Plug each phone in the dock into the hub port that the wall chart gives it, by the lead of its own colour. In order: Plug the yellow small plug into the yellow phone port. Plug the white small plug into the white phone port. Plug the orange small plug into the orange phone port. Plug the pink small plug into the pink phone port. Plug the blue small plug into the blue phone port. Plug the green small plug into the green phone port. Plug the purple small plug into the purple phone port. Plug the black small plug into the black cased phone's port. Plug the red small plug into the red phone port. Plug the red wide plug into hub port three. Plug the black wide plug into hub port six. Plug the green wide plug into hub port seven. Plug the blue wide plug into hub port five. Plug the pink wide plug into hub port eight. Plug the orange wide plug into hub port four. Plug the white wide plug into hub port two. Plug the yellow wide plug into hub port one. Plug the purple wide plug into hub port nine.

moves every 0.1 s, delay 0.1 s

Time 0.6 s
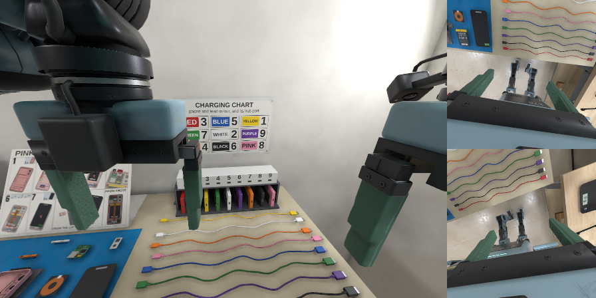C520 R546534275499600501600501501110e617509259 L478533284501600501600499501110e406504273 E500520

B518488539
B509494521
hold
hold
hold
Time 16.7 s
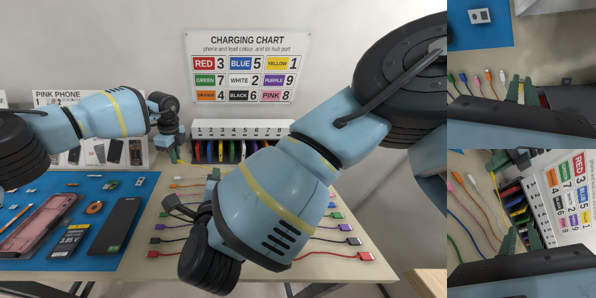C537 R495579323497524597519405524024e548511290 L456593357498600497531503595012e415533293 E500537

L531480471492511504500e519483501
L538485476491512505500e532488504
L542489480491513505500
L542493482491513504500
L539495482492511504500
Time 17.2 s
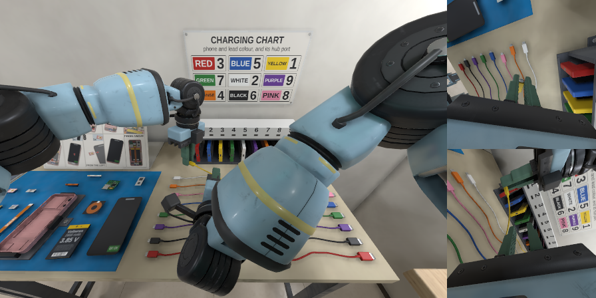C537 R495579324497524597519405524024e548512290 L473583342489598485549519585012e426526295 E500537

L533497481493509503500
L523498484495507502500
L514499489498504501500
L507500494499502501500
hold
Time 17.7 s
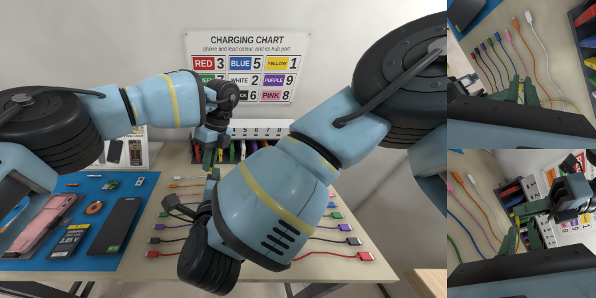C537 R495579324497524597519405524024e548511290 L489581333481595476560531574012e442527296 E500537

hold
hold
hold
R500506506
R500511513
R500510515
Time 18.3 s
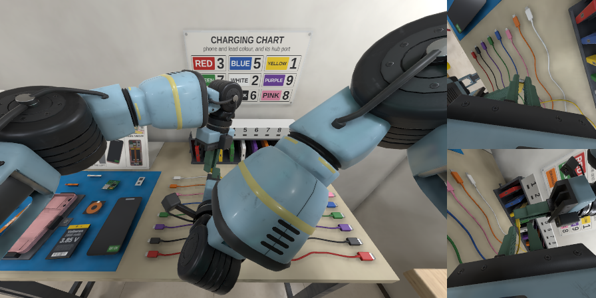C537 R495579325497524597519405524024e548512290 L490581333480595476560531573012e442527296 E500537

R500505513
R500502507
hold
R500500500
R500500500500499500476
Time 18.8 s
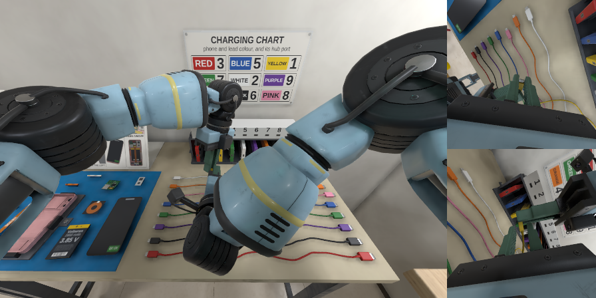C537 R495582330497524597519405524024e548514291 L490581333480595476560531573012e442527296 E500537

hold
hold
hold
hold
hold
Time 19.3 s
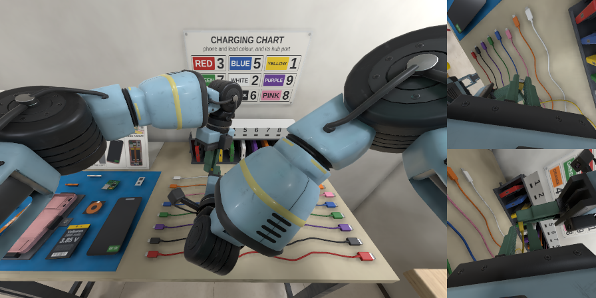C537 R495582330496524597519405524015e549514291 L490581333480595476560531573012e442527296 E500537

hold
hold
L500500500500500500510
L500500500500500500509
hold
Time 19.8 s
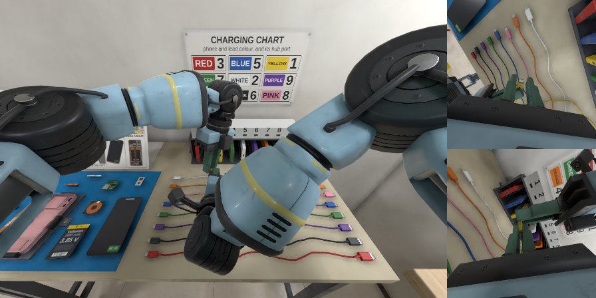C537 R495582330496524597519405524007e549514291 L490581333480595476560531574022e442527296 E500537

hold
L497498503
L491496509
L488496512
L490497510
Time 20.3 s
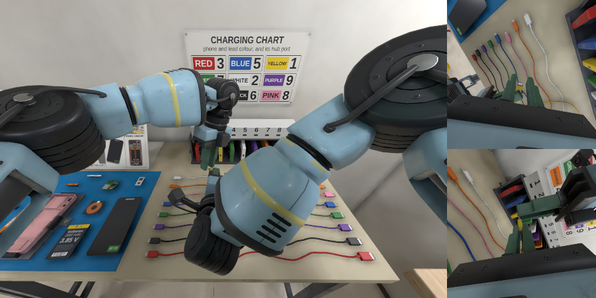C537 R495582330496524597519405524007e549514291 L487580336480595476560531574021e442527296 E500537

L494498506
L497499503
hold
hold
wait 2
R501500503498503504500 L492503501502496499500
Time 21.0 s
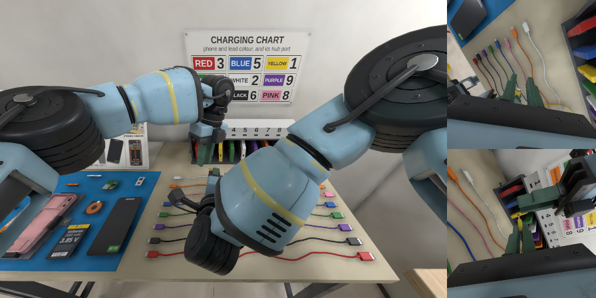C537 R495582330496524597519405524007e549514291 L485579338480595476560531573021e442527296 E500537

R501500506496505508500 L483506503504491498500
R500501509495507511500 L475509504505487498500
R501501510494509513500 L471512505506485498500
R501500510494509514500 L470513506507484498500
R501500510494509514500 L470512506507484497500e463499493
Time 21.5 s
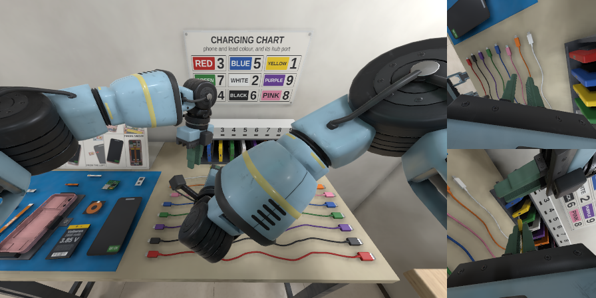C537 R495582333502531595537411528007e552516293 L475583339486597481547524585021e428527295 E500537

R501501510493509514500 L471513505506484497500e467498492
R501501511493509514500 L472513506506484498500e470502492
R500501510494509514500 L475515507507484498500
R500500510494509514500 L479517507507485498500
R500501510493509514500 L484519507506485498500
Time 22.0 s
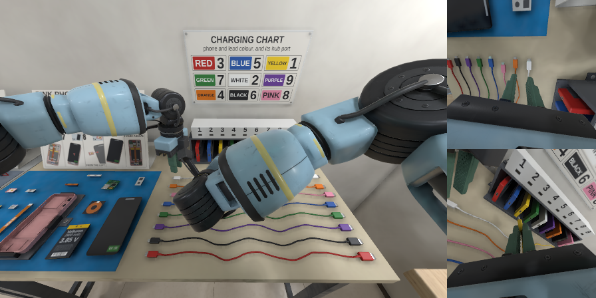C537 R495582339508544589563429529007e558521295 L459590343496599491519510598021e410528291 E500537

R501501510493509514500 L490518507506487498500
R500501510494508514500 L494514505505490498500
R500500510494508514500 L496510503503494499500
R500500510494509514500 L499505502501497500500
R500501510493509514500 L500501501500499500500
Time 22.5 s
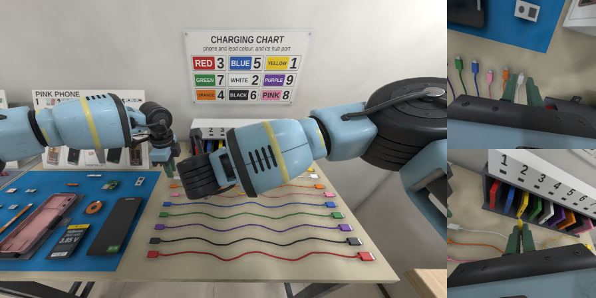C537 R495583345509559580586455524007e563526297 L454599346500600500498500600021e404532289 E500537

R499501510493509514500
R499501509494509514500
R498500509494509514500
R499500509494509514500
R499500509494508514500
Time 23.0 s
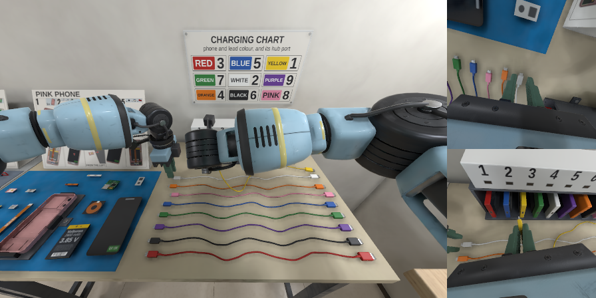C537 R494583350505570572597479513007e566530298 L454599346500600500497500600021e403532289 E500537

R499500509494507512500
R499501506496506508500
R499500503498503505500
R499500501499501503500
R500500501
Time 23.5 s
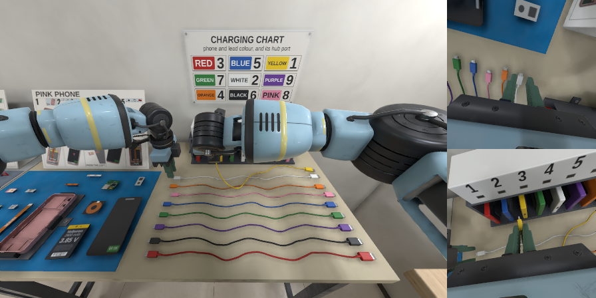C537 R493583353499576565600499502007e568533298 L454599346500600500497500600021e403532289 E500537

R501500501500501500500
R500500500
R500500500500500500500
R500500500
hold
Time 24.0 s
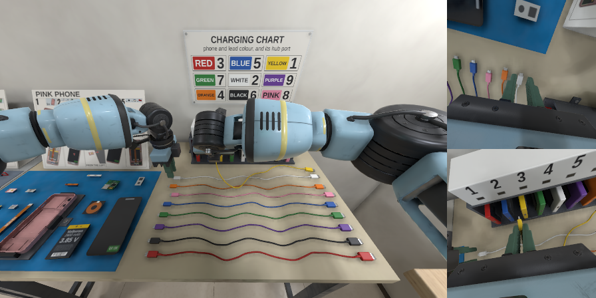C537 R493583354499576564600500501007e568534298 L454599346500600500497500600021e403532289 E500537

hold
hold
R503510501 L500508499
R506520503 L500516499500499500500
R507526506 L500517499
R505524508 L501512500
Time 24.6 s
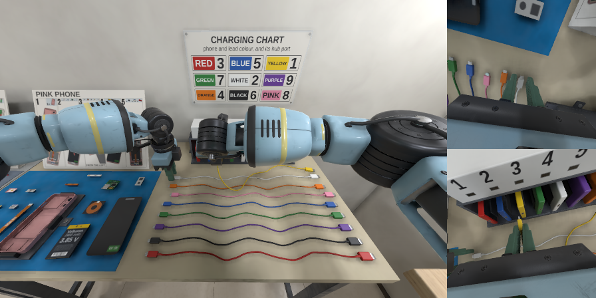C537 R495588355499576564600500501007e569536298 L453603346500600500497500600021e403534289 E500537

R504519507 L500506500
R502513507
R502508508
R500503509
R500501509
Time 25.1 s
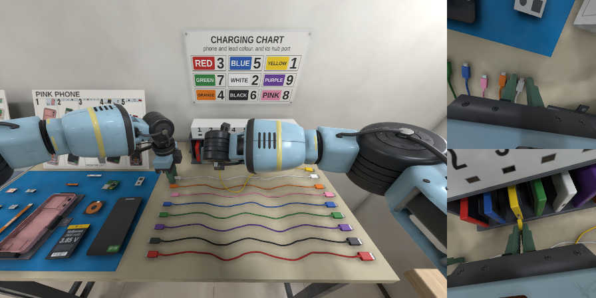C537 R497596359499577564600500502007e569541299 L454605346500600500497500600021e403535289 E500537

R500501508
R500501508
R501501510
hold
R501501507
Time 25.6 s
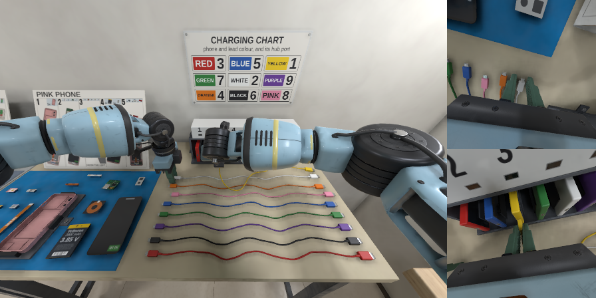C537 R496597362499577564600500502007e568542299 L453605346500600500497500600021e403535290 E500537

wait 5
L500502502
hold
hold
R502502509
R502502510
R502502511
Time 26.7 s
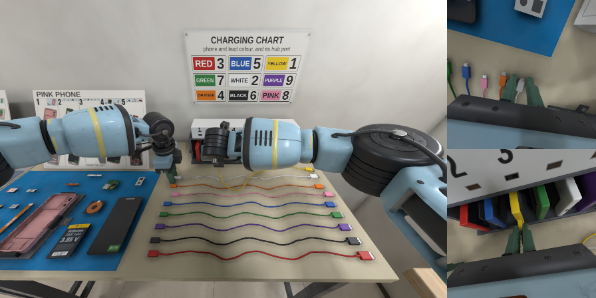C537 R496597362499577564600500502007e567542300 L454606346500600500497500600021e404535290 E500537

R502502510
R502501506
R502500503
R501500502
L500501502
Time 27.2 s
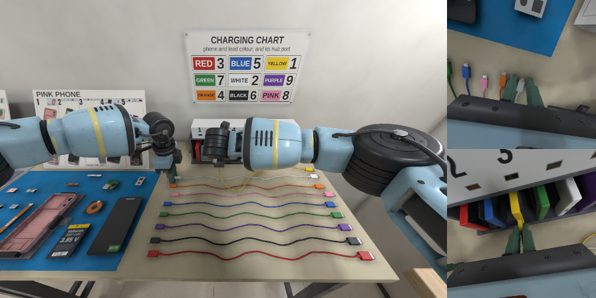C537 R496597362499577564600500502007e568542299 L454606346500600500497500600020e404535289 E500537

hold
hold
R501500502500500500513 L500501501500500500479
hold
hold
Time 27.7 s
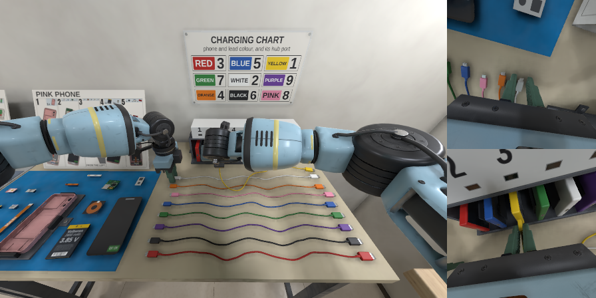C537 R496597362499577564600500502015e568542299 L454605346500600500496500600016e404535289 E500537

hold
R500498498
R500490489
R500481478501499499504
R500478468503496494500 L500501499
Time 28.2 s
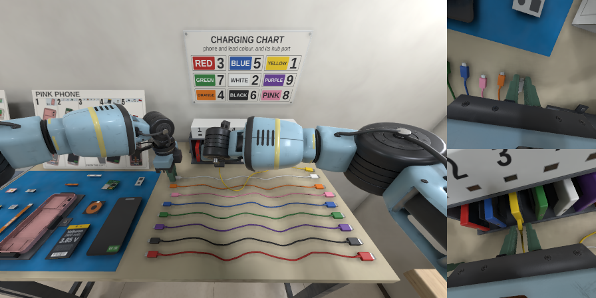C537 R497594358499577564600500502020e570539299 L454605346500600500496500600012e404535289 E500537

R499480463505493489500 L500499499
R499484464507491486500 L501486499499501500500
R498487467507491484500 L503470498499503500500
R498489469507491484500 L510461493497508501500e508477499
R499490471507490485500 L517460488494514502500e516478502
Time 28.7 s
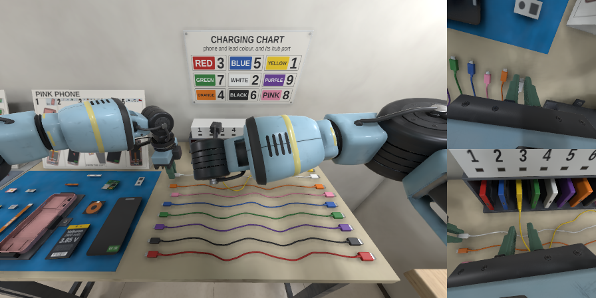C537 R496585340506568573596476515024e568528297 L455597345500600499500501600012e405530289 E500537

R500491476507490485500 L524467489493517503500
R499493480507491484500 L528477492492517503500
R498494484507491485500 L530484496492517503500
R498495486506490485500 L532489498493518502500
R499496489506491485500 L533492499493518502500
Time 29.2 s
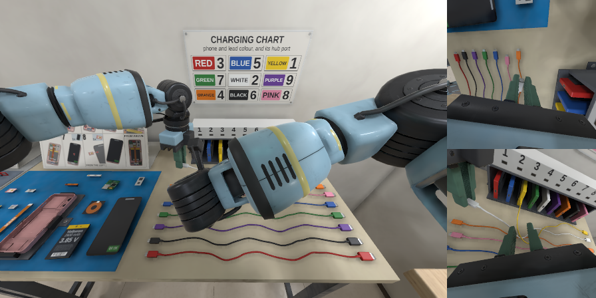C537 R496581329509556582583450525024e562522295 L467583341493599487528514595012e418525292 E500537

R499496491507491485500 L533492498493517503500
R499497493507490485500 L532494494493516503500
R499497496507490485500 L530496490493515502500
R498498497507491485500 L524498488495512502500
R498499498507491485500 L515499489497508501500
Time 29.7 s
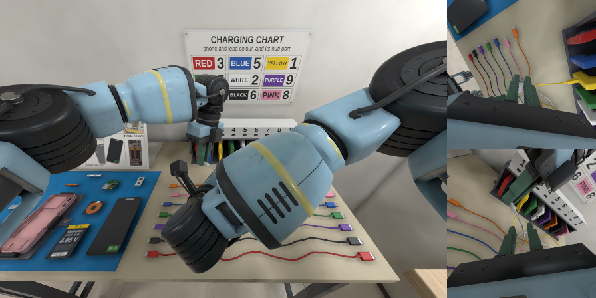C537 R496579324506540591557423530024e554515292 L487579337482596477557529577012e443527296 E500537

R498499499507490485500 L507500493
R498499500507490485500 L502500498
R498500502507491485500
R498501505506492487500
R499502510504494491500
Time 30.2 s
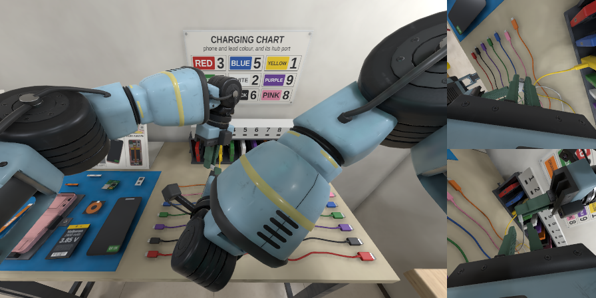C537 R495579324500528596530408527024e549511290 L490579335480595476560531574012e444527296 E500537

R499503515502497495500
R499504517501499498500
R500504515
R500502508
R500501502
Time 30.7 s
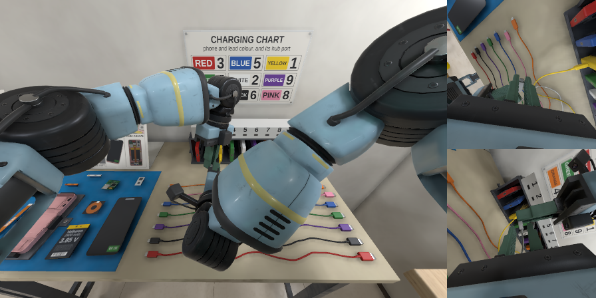C537 R494580331496523597520405524024e548511289 L490579335481595476560531574012e444527295 E500537

hold
R500500500500500500476
hold
hold
hold
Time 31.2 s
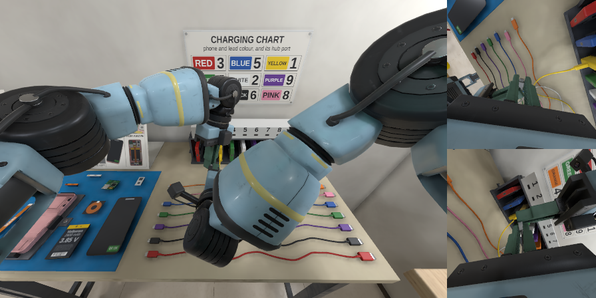C537 R494580332496524597520405524007e548511289 L490579335480595476560531574012e444527296 E500537

L500500500500500500510
L500500500500500500509
hold
hold
L499499501
L494497506
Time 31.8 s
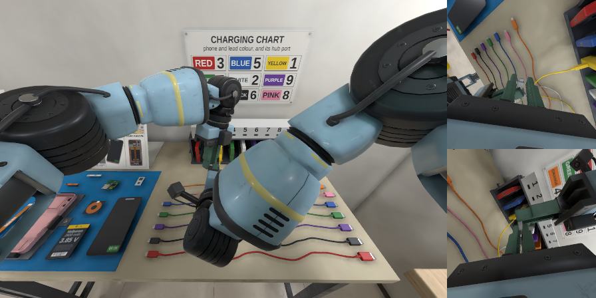C537 R494580332496524597520405524007e548511289 L490579335480595476560531574021e444527296 E500537

L489496511
L489496511
L492497508
L496499505
L498500502
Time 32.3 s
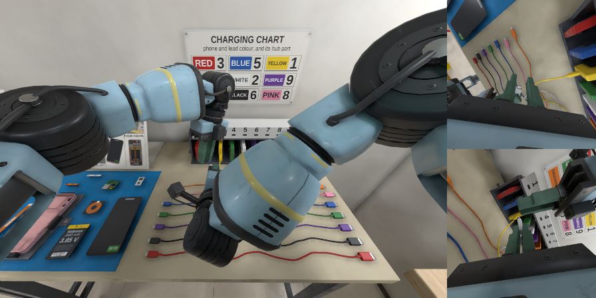C537 R494580332496524597520405524007e548511289 L485577339481595476560531574021e444527295 E500537

hold
hold
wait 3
L501499499
hold
hold
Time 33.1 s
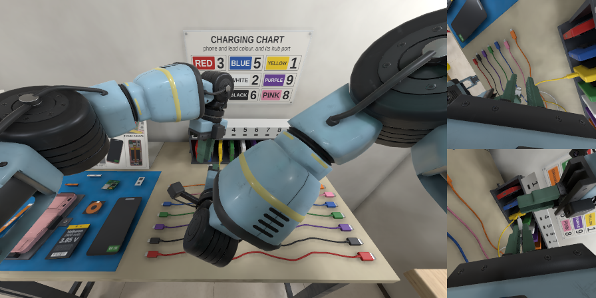C537 R494580332496524597520405524007e548511289 L485577340480595476560531574021e444527296 E500537

hold
R503500503498502503500 L492504499502496500500
R506501505496505508500 L483508499504492499500
R508501508495507511500 L474511499505488498500e460497498
R510501509494508513500 L470513499506485497500e456496496
R511501509493509514500 L468514499506484497500
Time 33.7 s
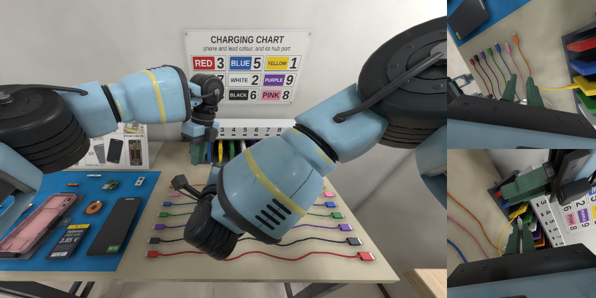C537 R497581334500528596531409527007e552512291 L478580339484597479552526581021e433527295 E500537

R510501509493509514500 L469514499506485498500
R510501509494509514500 L470515499507485498500
R510501509494509514500 L471516499507484497500
R510501509494509514500 L474517498507484497500
R510501509493509514500 L478518497506485498500
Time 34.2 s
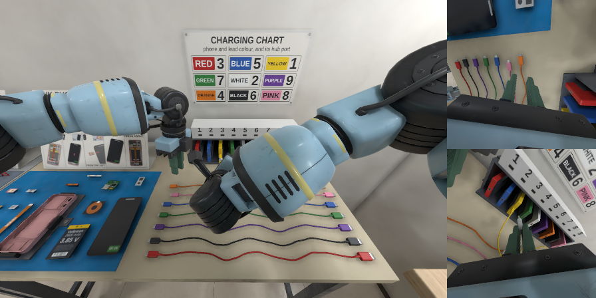C537 R502581339507541591558424530007e562515293 L461589339494599489526512596021e410527290 E500537

R510501509493509514500 L485519496506486498500
R510501509494509514500 L490519496506487498500
R510501509494509514500 L494514496504490498500
R510501509493509514500 L497509497502494499500
R509501509493509514500
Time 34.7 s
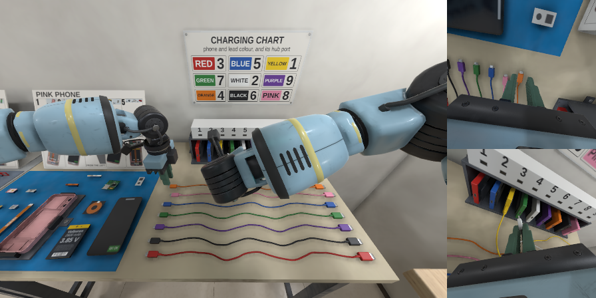C537 R508582345509556582583450525007e574520294 L453599337500600499500501600021e397531285 E500537

R509501509494509514500 L500501500
R509502508494508514500
R509501508494509514500
R508501508493509514500 L500500500
R508501509493509514500
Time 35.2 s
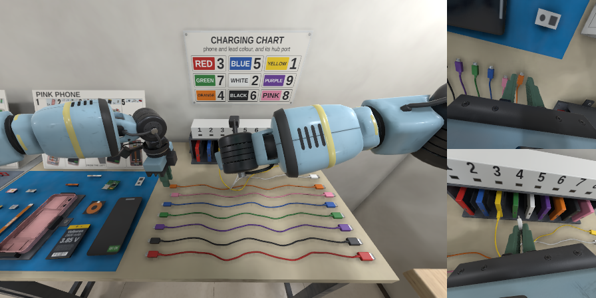C537 R512582349506567574595474516007e581523294 L453599337500600499499501600021e397531285 E500537

R508500509494508513500
R507500507495507512500
R505500505496506509500
R503500503498504505500
R501501501499501502500
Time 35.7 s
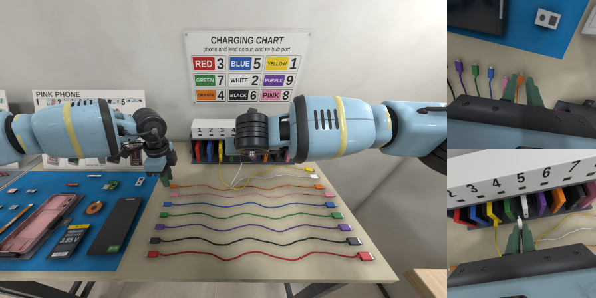C537 R516582353500576565600497503007e588527294 L453599337500600499499501600021e397531285 E500537

R500500500499500501500
R501500500
hold
hold
hold
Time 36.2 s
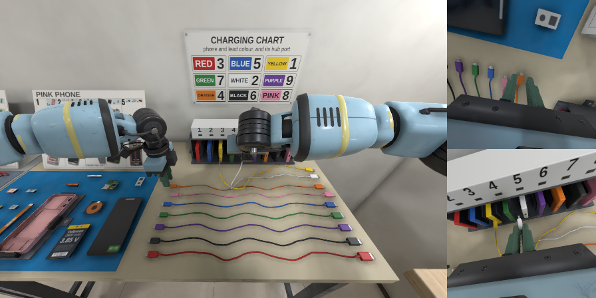C537 R516582353499577564600500502007e589528294 L453599337500600499499501600021e397531285 E500537

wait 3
R503511502 L499508500501499500500e500500500
R506522504 L499515500e501502501
R507527506 L500516500
R506525507 L500512500
R504520508 L500506500
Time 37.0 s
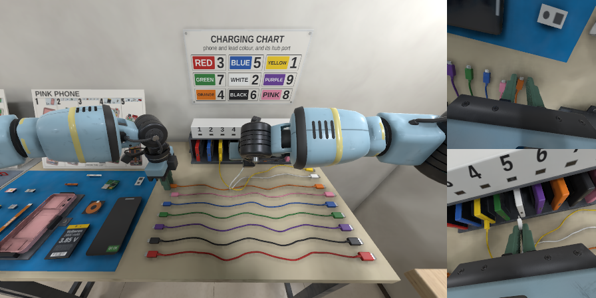C537 R518591355499577564600500502007e590532294 L453604336500600500498500600021e397532285 E500537

R503514508 L500502500
R501508508
R500504509
R500501509
R500501509
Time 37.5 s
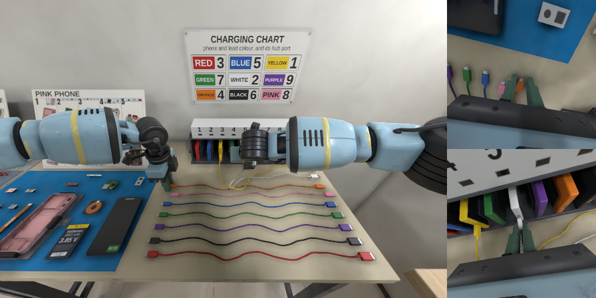C537 R519596360499577564600500502007e589536295 L453605337500600500498500600021e397532286 E500537

R501501510
R501502512
R501502509501501500500
hold
R501501506
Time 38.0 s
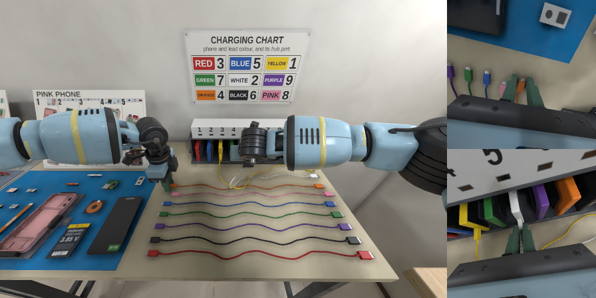C537 R519597362499577564600500501007e588537296 L453605337500600501498499600021e397533286 E500537

R501500503
R501500502
hold
hold
R501500503500500500513 L500501500499500500479
hold
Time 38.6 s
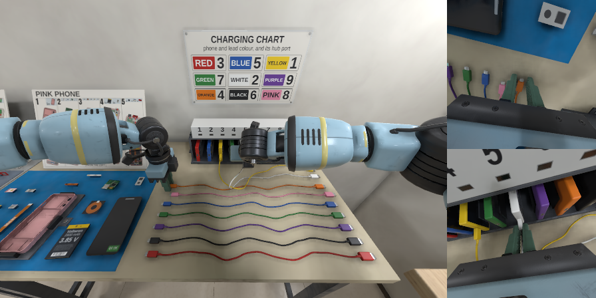C537 R519597361499577564600500501007e588536295 L453605337500600500498500600021e397533286 E500537

L500501500500500500500
R499500500
R499494493
R499484482
R495478472502498497504
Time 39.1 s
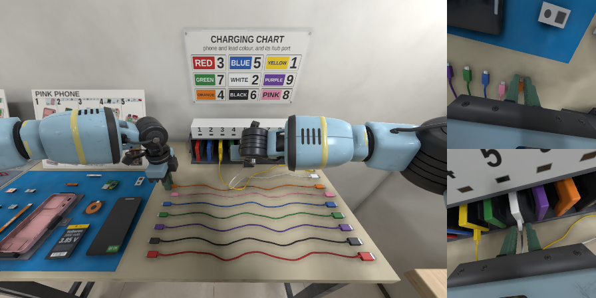C537 R519596361499577564600500501020e589536295 L453605337500600500498500600012e397533285 E500537

R487479465505494491500
R480482464506492487500 L500492500
R477486466506491485500 L501478499499501500500
R477488467507490485500 L506465496498505501500
R477489468507490485500 L514459490496511502500
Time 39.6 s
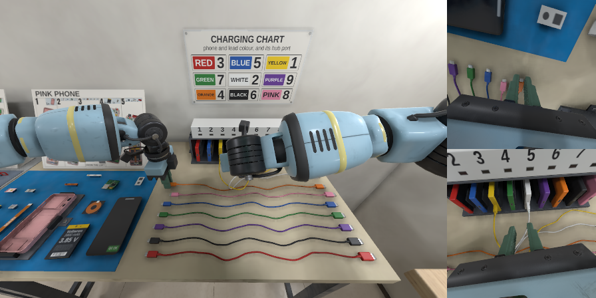C537 R512586343504571571598482512024e584526294 L453601336500600499499501600012e397531285 E500537

R480490471507491485500 L522462491494515503500
R482492476507491485500 L527471497492517503500
R485494482507490485500 L530481504492517503500
R488495486507490485500 L533487509492517503500
R491495489506491484500 L534490511493517502500
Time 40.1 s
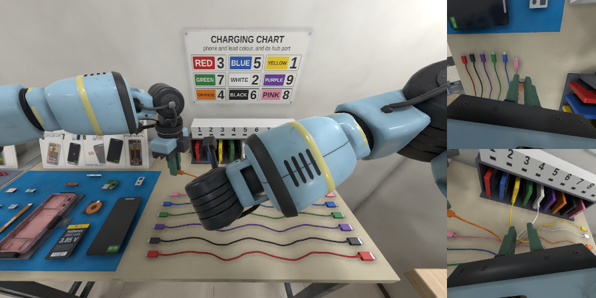C537 R502581328508558581585453524024e567519294 L465583334494599489525513596012e410524290 E500537

R492496491506491485500 L535492511493517502500e553500511
R493497493507490485500 L534494507493517503500e554502508
R495498496507490485500 L534495499493516503500
R496498498507491485500 L528497493495513502500
R495498498507491485500 L519498491497509501500
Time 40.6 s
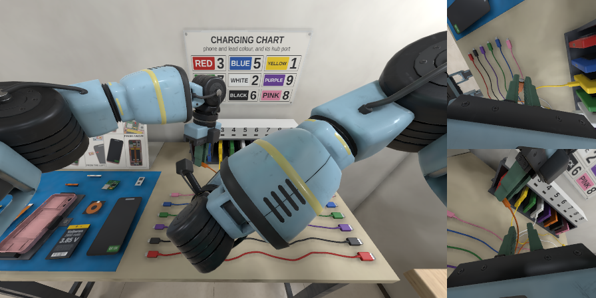C537 R498579324507544590562428530024e556513292 L484579338484596478553528580012e438526295 E500537

R495498498507490485500 L510499492498506500500
R496499500507490485500 L504500496
R496500502507491485500
R495500504507491486500
R496501508505492489500
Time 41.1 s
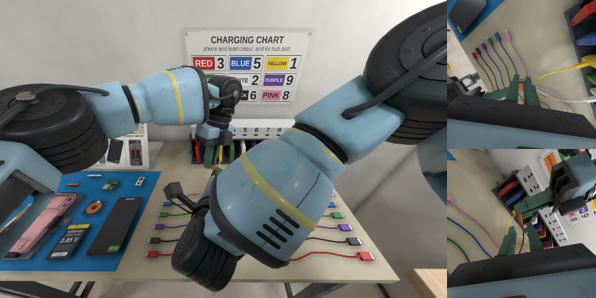C537 R496579324501529596533410527024e548509289 L490579335480595476561531573012e444527295 E500537

R498503514503495493500
R499504517502498496500
R499505516
R499503512
R500501505
